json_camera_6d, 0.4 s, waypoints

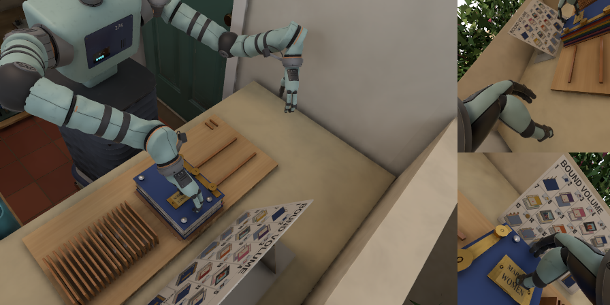R -107 127 850, -11 61 79, 72 59 -36, 47, tips 14 9 105, 20 68 106, 6 69 106. L 183 -166 1040, -11 61 78, -19 -78 59, 60, tips 13 -3 104, 18 -76 105, 4 -76 105. Base. Camera 858, 10 -61 -78
{"right": {"position": [-0.107, 0.127, 0.850], "rotation": [0.687, -0.527, 0.500, 0.719, 0.594, -0.362], "gripper": 0.047, "thumb": [0.014, 0.009, 0.105], "index": [0.020, 0.068, 0.106], "middle": [0.006, 0.069, 0.106]}, "left": {"position": [0.183, -0.166, 1.040], "rotation": [-0.976, 0.087, -0.201, -0.191, -0.784, 0.590], "gripper": 0.060, "thumb": [0.013, -0.003, 0.104], "index": [0.018, -0.076, 0.105], "middle": [0.004, -0.076, 0.105]}, "base": [0.000, 0.000, 0.000]}

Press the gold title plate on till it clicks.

{"right": {"position": [-0.139, 0.105, 0.799], "rotation": [0.688, -0.526, 0.500, 0.719, 0.588, -0.370], "gripper": 0.046, "thumb": [0.013, 0.009, 0.105], "index": [0.020, 0.068, 0.106], "middle": [0.005, 0.069, 0.106]}, "left": {"position": [0.182, -0.169, 1.039], "rotation": [-0.976, 0.088, -0.199, -0.191, -0.783, 0.592], "gripper": 0.060, "thumb": [0.013, -0.004, 0.104], "index": [0.018, -0.076, 0.105], "middle": [0.004, -0.076, 0.105]}, "base": [0.000, 0.000, 0.000]}
